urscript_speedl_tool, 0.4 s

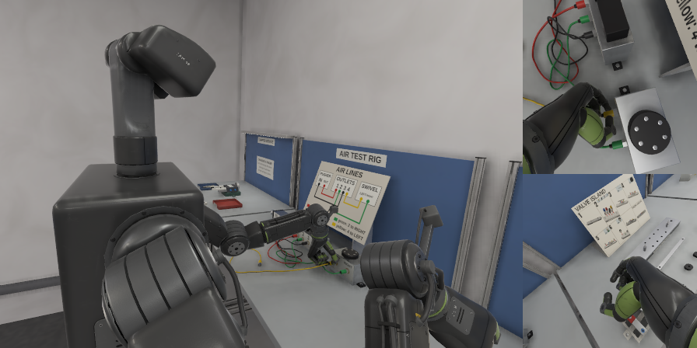R 324 312 396, 29 65 70, 81 21 -54, 12, tips 17 28 107, 17 66 108, 6 43 74, -10 40 66, -22 39 60. L 282 503 901, 59 77 -25, 43 -57 -70, 0, tips 15 -35 106, 19 -56 108, 6 -45 63, -10 -43 56, -22 -42 51. Base. Camera 535, 1 18 98, 100 -4 0

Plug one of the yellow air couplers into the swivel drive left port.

speedl(in_tool([0.000, 0.000, 0.000, 0.00, 0.00, 0.00]), a=5) # right
rq_move(223) # right
set_thumb([0.000, 0.000, 0.000]) # right
set_index([0.000, 0.000, 0.000]) # right
set_middle([0.000, 0.000, 0.000]) # right
set_ring([0.000, 0.000, 0.000]) # right
set_little([0.000, 0.000, 0.000]) # right
speedl(in_tool([0.001, -0.004, 0.007, 0.00, 0.00, 0.00]), a=5) # left
rq_move(255) # left
set_thumb([0.000, 0.000, 0.000]) # left
set_index([0.000, 0.000, 0.000]) # left
set_middle([0.000, 0.000, 0.000]) # left
set_ring([0.000, 0.000, 0.000]) # left
set_little([0.000, 0.000, 0.000]) # left
set_base([0.000, 0.000, 0.000])
